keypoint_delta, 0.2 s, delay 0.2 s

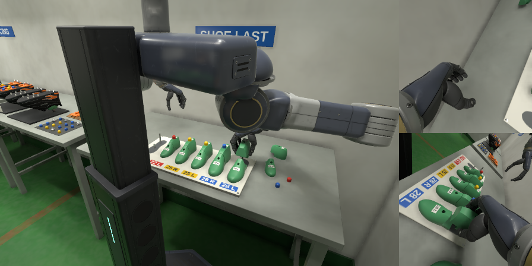R 181 462 752, 0 100 1, -91 0 42, 42, tips 15 17 124, 21 73 125, 5 75 126, -12 74 122, -28 70 109. L -126 389 1091, 0 100 0, -88 0 -48, 60, tips 15 -9 125, 21 -84 125, 4 -84 125, -12 -85 122, -28 -87 109. Base. Camera 545, 0 45 89, 100 0 0

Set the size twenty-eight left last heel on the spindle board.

R500510500487499506514499494t503533491i499483496m500489497r500495499l500500500 L499500500t500501500i500500500m500500500r500500500l500501500 B500500500
